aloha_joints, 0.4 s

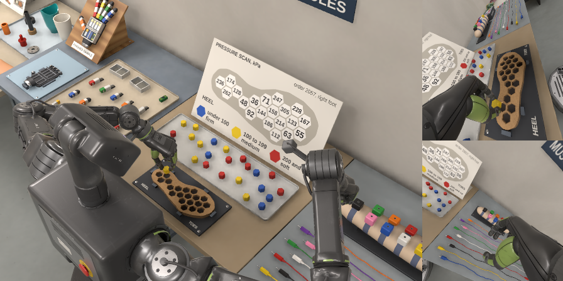R joints 108 72 -78 111 -91 94 -140, 423 -331 360, -18 3 -98, 98 -2 -18, 38, tips 15 21 124, 24 73 125, 6 73 125, -10 40 66, -21 39 59. L joints 38 71 -57 111 87 -46 -28, 405 255 64, -1 0 -100, -53 85 0, 7, tips 15 -31 125, 15 -62 126, 7 -44 69, -10 -41 61, -21 -40 55. Torso joints 467. Base. Camera -285 -708 1373, 48 51 -71, 70 -71 -4
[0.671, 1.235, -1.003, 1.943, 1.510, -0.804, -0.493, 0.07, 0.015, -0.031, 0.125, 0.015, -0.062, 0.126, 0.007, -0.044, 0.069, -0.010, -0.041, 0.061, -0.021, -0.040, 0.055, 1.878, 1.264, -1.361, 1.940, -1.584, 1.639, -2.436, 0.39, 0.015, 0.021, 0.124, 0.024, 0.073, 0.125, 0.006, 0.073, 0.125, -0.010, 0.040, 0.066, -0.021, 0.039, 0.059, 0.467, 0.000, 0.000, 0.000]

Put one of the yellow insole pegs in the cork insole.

[0.664, 1.232, -1.005, 1.939, 1.511, -0.797, -0.504, 0.00, 0.016, -0.039, 0.123, 0.016, -0.056, 0.124, 0.007, -0.044, 0.069, -0.010, -0.041, 0.061, -0.021, -0.040, 0.055, 1.878, 1.264, -1.360, 1.941, -1.584, 1.639, -2.435, 0.39, 0.015, 0.021, 0.124, 0.023, 0.074, 0.125, 0.006, 0.073, 0.125, -0.010, 0.040, 0.065, -0.021, 0.039, 0.059, 0.467, 0.000, 0.000, 0.000]
